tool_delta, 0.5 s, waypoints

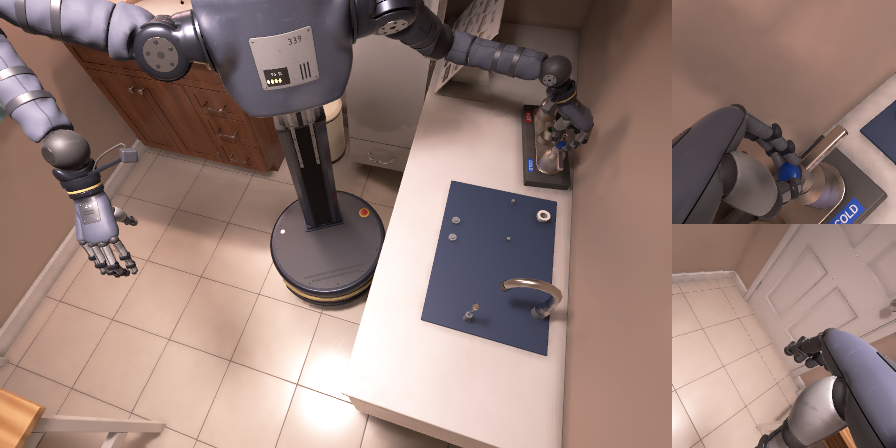R -495 689 351, 0 100 0, 21 0 -98, 96, tips 15 -12 123, 21 106 124, 4 106 125, -13 107 122, -28 104 102. L 565 871 710, -2 100 -4, -89 0 46, 13, tips 15 -30 124, 25 -55 124, 8 -61 124, -10 -43 56, -21 -41 51. Base. Camera 1011, -7 87 48, 100 8 0

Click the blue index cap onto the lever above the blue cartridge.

R500500500t500500500 L500501502500501501511t500505500i501492500m500494500r500500501l500500501 B500500501
